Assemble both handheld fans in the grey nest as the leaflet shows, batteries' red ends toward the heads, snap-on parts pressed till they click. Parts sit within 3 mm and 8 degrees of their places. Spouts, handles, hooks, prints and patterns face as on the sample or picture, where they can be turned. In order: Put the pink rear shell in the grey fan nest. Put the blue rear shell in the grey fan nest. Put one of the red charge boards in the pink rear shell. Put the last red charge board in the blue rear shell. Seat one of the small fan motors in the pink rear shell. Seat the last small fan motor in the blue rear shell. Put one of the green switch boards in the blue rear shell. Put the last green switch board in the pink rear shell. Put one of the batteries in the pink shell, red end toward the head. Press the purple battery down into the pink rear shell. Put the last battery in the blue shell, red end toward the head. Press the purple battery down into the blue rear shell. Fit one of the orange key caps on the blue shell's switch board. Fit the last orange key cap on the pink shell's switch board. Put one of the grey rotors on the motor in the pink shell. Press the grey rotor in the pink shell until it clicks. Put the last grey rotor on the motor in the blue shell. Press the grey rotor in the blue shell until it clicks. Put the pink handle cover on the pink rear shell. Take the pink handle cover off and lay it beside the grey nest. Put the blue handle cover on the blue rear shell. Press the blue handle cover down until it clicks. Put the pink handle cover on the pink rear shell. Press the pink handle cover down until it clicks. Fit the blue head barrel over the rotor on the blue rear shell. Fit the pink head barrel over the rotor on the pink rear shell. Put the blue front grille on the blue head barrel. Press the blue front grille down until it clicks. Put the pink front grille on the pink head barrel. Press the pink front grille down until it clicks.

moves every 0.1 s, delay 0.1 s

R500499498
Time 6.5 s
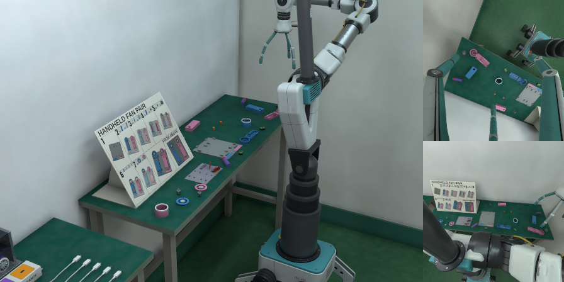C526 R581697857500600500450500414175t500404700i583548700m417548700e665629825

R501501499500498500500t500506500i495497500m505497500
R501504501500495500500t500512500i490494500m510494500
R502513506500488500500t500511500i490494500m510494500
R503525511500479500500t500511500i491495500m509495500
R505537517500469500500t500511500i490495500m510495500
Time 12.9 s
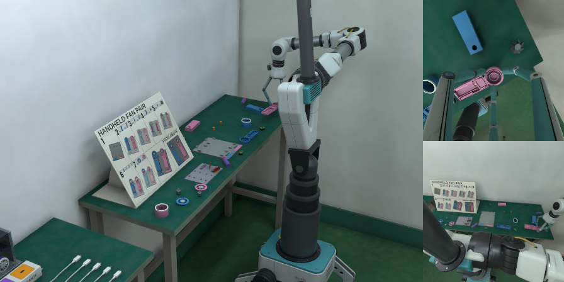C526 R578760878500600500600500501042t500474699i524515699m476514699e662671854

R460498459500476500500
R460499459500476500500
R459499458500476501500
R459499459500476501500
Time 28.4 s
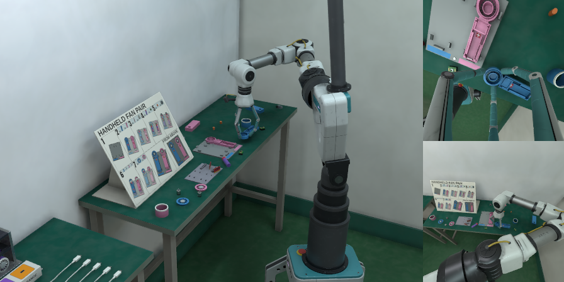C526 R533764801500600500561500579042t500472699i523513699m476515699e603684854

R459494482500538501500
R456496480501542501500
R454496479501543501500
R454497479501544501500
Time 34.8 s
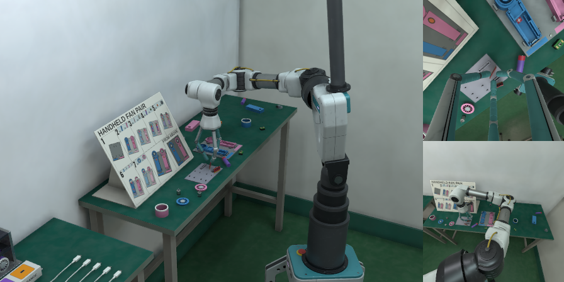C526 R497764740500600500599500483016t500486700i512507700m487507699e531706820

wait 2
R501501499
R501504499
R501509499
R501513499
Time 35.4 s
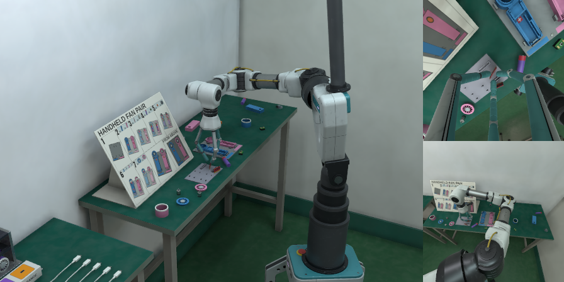C526 R497765740500600500599500483016t500486700i512507700m487507699e531707820

R502513499
R502510499
R501505499
hold
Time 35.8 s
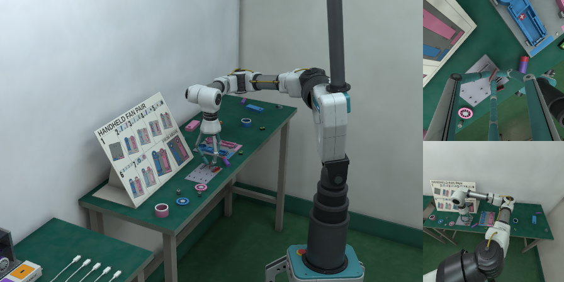C526 R497769740500600500599500483016t500486700i512507700m487507699e532708820

hold
Rt500504499i498499500m502499500
Rt500506499i496497500m504498500
Rt500506500i496497500m504498500
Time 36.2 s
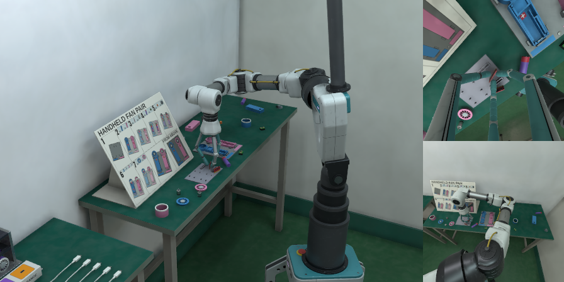C526 R497770740500600500599500483013t500488699i511507700m488507699e532708820

Rt500504500i496497500m504498500
Rt500505500i495498500m504497500
Rt500499500i499500500m504497500
Rt500499500m505497500
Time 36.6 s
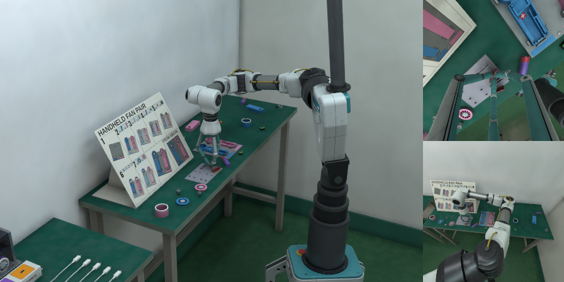C526 R497770740500600500599500483004t500493700i507505700m492505700e532708820

Rt500503499i498498499m502498499
Rt500509497i492495497m505496497
Rt500512496i487492495m509494495
Rt500513495i486490493m513491493
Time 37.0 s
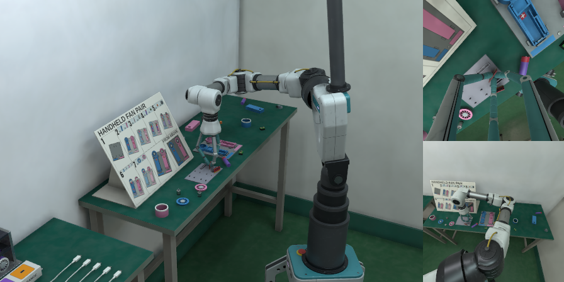C526 R497770740500600500599500483001t500493699i505504700m495504699e532708820

Ri487490494m513491494
hold
Rm512491494
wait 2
R501494499
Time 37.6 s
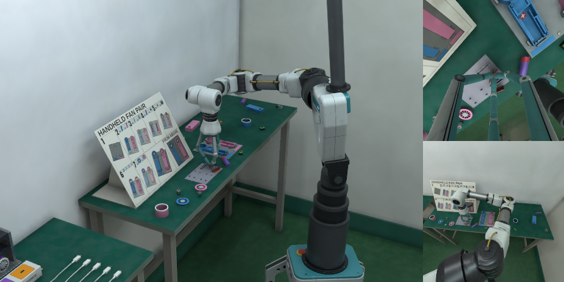C526 R497770740500600500599500483000t500494699i504504699m495504699e532708820

R502488500500499500500
R504481506500495500500
R507478514500489500500
R512481527500481500500
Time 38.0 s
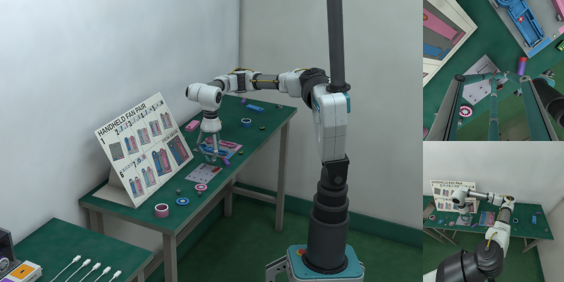C526 R498765741500600500599500488000t500494699i504504699m495504699e533706821

R518487538500473500500
R522493548500466500500
R524496553500462500500
R525497556500460499500
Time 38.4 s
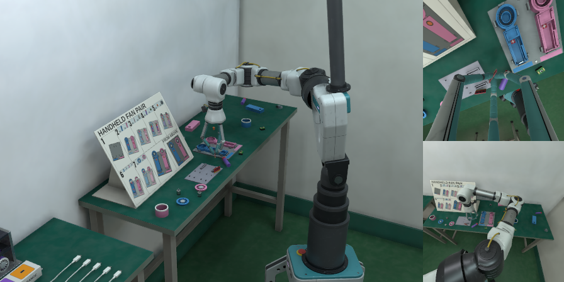C526 R503762753500600500599500516000t500494699i504504699m495504699e540704830

R526498557500460499500i488489494m511491495
R526498557500459499500
R526498557500459500500
R525497555500460500500
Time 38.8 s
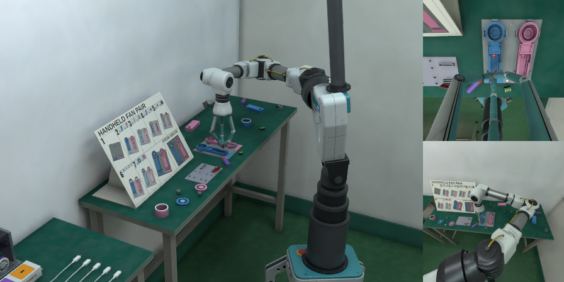C526 R512762774500600500578500562000t500494699i504504699m495503699e564698846

R523497552501463500500
R519500543501469500500
R515503532501476500500
R510506519500485500500
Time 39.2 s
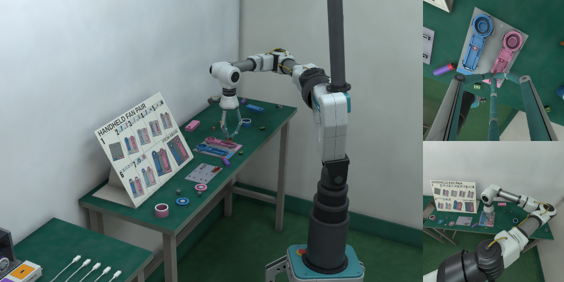C526 R518762790500600500550500586000t500494699i504504699m495503699e581693852

R506508509500492500500
R503506503m511490495
R501504500
hold
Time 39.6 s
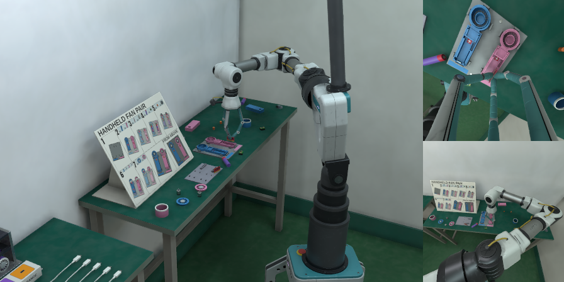C526 R520764792500600500544500590000t500493699i504504699m495503699e585692852

hold
R501500499
hold
hold
hold
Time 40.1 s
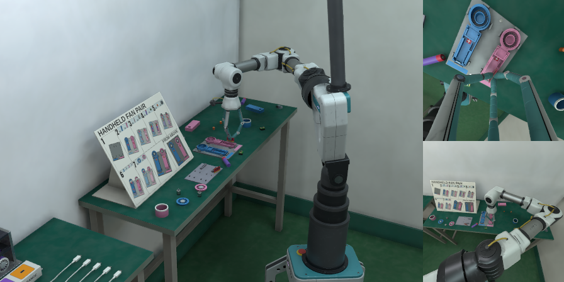C526 R520765792500600500544500590000t500493699i504504699m495503699e585692852

R501500500
R501501500
R501502500
R501503499i489489494m510490494
R501505499
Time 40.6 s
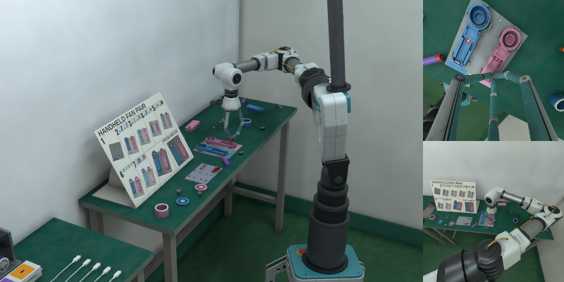C526 R520766793500600500544500590000t500493699i504504699m495503699e585692853

R501506499
R501506499
R501505499
R501503499
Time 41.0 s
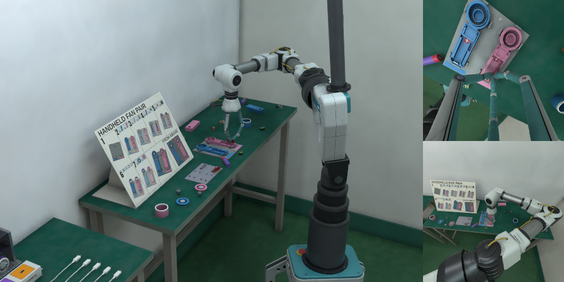C526 R520768793500600500544500590000t500493699i505503699m495503699e585692852

hold
hold
hold
Rt500506498i495495498m505495498
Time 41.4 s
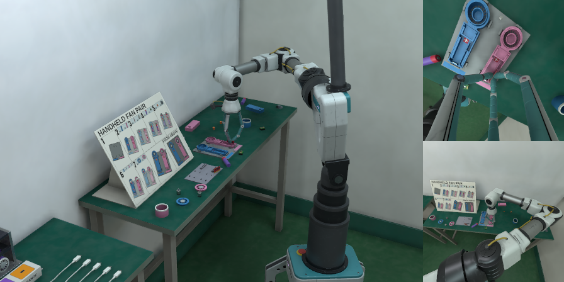C526 R520769793500600500544500590000t500493699i505503699m495503699e585692853

Rt500501500i500500501m501500500
Rt500499500i501500500m499500500
Rt500499500i501500500m499500500
Rt500498499i502500499m498500499
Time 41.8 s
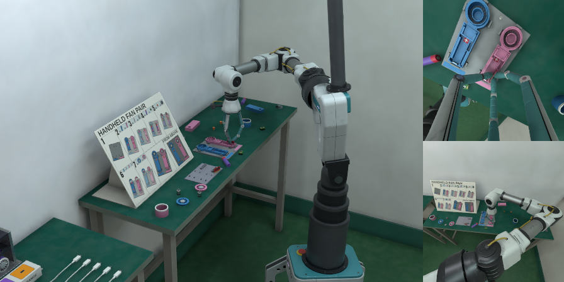C526 R520769793500600500544500590003t500491700i506504700m494504699e585692853

Rt500498500i503501500m497501500
Rt500496500i505502500m495502500
Rt500497500
hold
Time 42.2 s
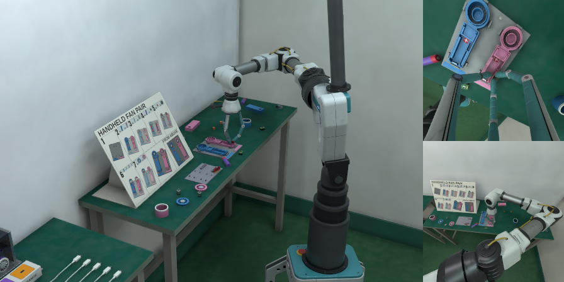C526 R520769793500600500544500590011t500488700i510506700m490506699e585692853

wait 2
R500498499
R500497499
R501495499
R501494499
R501493499
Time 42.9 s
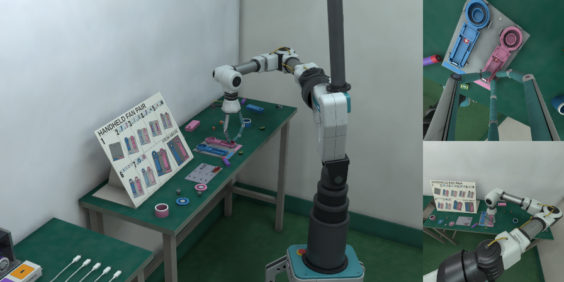C526 R520768793500600500544500590013t500487699i511507700m489506699e585692853

R501494499
hold
R501497499
hold
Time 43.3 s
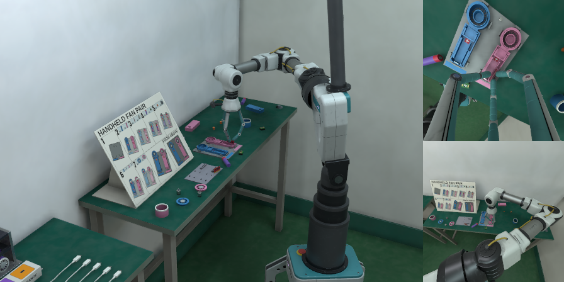C526 R520767793500600500544500590013t500487699i511507700m489506699e585692853

hold
hold
R501494499
R500490497500499500500t500499500i501501500m499501500
R499488491500495500500
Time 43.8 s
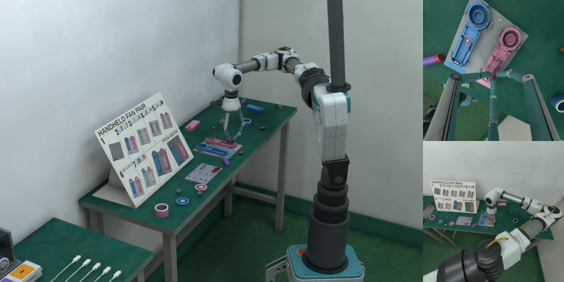C526 R520765793500600500544500590014t500486699i511507700m489506699e585692853

R496489481500489500500m499501500
R492492466500481500500e467508491
R488495452500473500500
R485497441500466500500
